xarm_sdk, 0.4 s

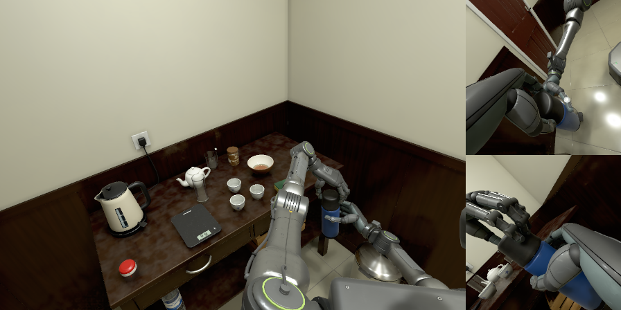R 798 72 20, 17 98 -7, 98 -16 13, 67, tips 18 13 148, 25 99 149, 5 98 149, -15 98 145, -33 98 130. L 789 77 102, 5 -9 -99, 26 96 -7, 64, tips 18 -15 148, 25 -97 149, 5 -98 149, -15 -90 144, -33 -93 130. Camera -99 237 904, 81 23 -54, 20 -97 -11
right.set_servo_cartesian([797.7, 71.9, 20.2, 120.0, -81.5, 140.2])
right.set_gripper_position(502)
right.move_thumb(18.0, 12.9, 148.0)
right.move_index(24.8, 98.7, 149.4)
right.move_middle(4.9, 97.7, 149.2)
right.move_ring(-14.7, 98.5, 144.6)
right.move_little(-33.0, 97.8, 129.7)
left.set_servo_cartesian([788.5, 76.7, 102.3, -175.9, 4.3, 165.1])
left.set_gripper_position(479)
left.move_thumb(18.3, -15.3, 148.2)
left.move_index(25.4, -96.8, 149.4)
left.move_middle(5.0, -98.2, 149.4)
left.move_ring(-14.9, -89.5, 144.5)
left.move_little(-32.7, -92.6, 130.1)

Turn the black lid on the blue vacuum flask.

right.set_servo_cartesian([804.2, 108.5, 16.6, 121.6, -81.4, 138.5])
right.set_gripper_position(187)
right.move_thumb(20.0, 47.5, 141.7)
right.move_index(24.8, 78.5, 146.9)
right.move_middle(4.9, 85.4, 147.0)
right.move_ring(-14.7, 90.6, 144.7)
right.move_little(-32.6, 93.2, 129.8)
left.set_servo_cartesian([788.3, 76.5, 103.6, -175.8, 4.4, 165.1])
left.set_gripper_position(367)
left.move_thumb(20.0, -54.5, 139.1)
left.move_index(24.1, -74.1, 145.7)
left.move_middle(5.8, -82.4, 146.4)
left.move_ring(-14.6, -86.1, 143.8)
left.move_little(-32.7, -92.4, 130.1)
